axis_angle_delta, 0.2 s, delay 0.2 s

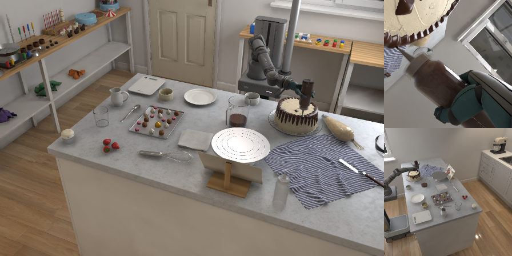R 606 382 244, 77 64 -4, -64 77 0, 27, tips 13 20 104, 18 64 104, 4 55 104. Base. Camera 2326 477 1162, -76 -32 -57, -39 92 1

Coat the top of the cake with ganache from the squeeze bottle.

position: 0.3 -1.0 0.0; rotation: -0.74 0.65 -0.18 0.1; gripper: 1.5; thumb: 0.0 0.8 -0.1; index: -0.1 -0.4 0.0; middle: 0.0 -0.1 0.0
base: 0.0 0.0 0.0
